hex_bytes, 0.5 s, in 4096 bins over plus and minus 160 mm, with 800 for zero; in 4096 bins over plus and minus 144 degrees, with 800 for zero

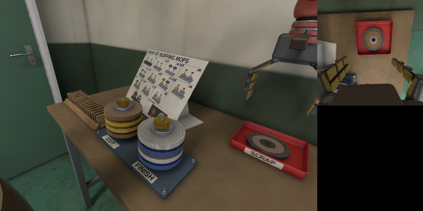R 331 167 369, 0 100 1, 73 0 -68, 132. Base. Camera 344, 2 44 90, 100 -4 0

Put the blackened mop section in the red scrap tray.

6D378F6C47FF801800000800800800
